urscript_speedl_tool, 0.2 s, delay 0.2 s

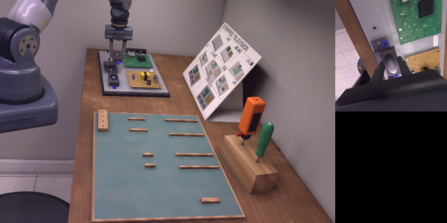R -140 542 1422, 1 100 0, 98 -1 21, 39. Base. Camera 635, 7 48 87, 99 -14 0

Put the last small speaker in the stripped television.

speedl(in_tool([0.261, -0.039, 0.022, 0.00, 0.00, 0.00]), a=5)
rq_move(255)
set_base([0.000, 0.000, 0.00])
